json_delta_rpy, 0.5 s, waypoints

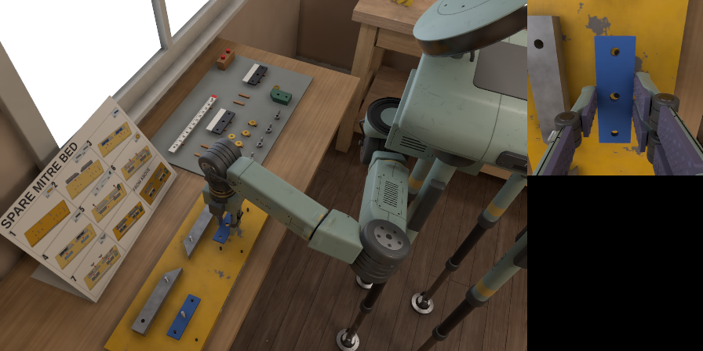R 529 306 82, 1 0 -100, -100 -1 -1, 31. Base. Camera 221 795 1007, 24 -57 -79, -92 -40 1

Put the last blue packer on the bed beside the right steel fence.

{"arm": {"position": {"x": -2.7, "y": 8.3, "z": -5.9}, "rotation": {"roll": 0.7, "pitch": 0.3, "yaw": 0.1}, "grip": 0.00}, "base": {"forward": -0.1, "left": -0.1, "turn_left": 0.0}}
